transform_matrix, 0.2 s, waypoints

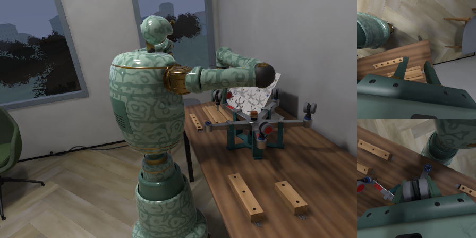R 281 -223 300, -34 -8 -94, -19 98 -1, 47. L 444 436 303, 1 0 -100, 82 57 1, 42. Base. Camera -489 -1058 737, 49 77 -41, 81 -58 -13
right matrix: -0.921 -0.191 -0.340 0.281 -0.176 0.981 -0.077 -0.223 0.349 -0.011 -0.937 0.300; gripper: 0.047
left matrix: -0.574 0.819 0.010 0.444 0.819 0.574 0.000 0.436 -0.006 0.008 -1.000 0.303; gripper: 0.042
base: 0.000 0.000 0.000

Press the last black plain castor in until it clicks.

right matrix: -0.908 -0.251 -0.335 0.267 -0.234 0.968 -0.089 -0.184 0.347 -0.003 -0.938 0.281; gripper: 0.036
left matrix: -0.574 0.819 0.011 0.444 0.819 0.574 -0.001 0.436 -0.007 0.008 -1.000 0.303
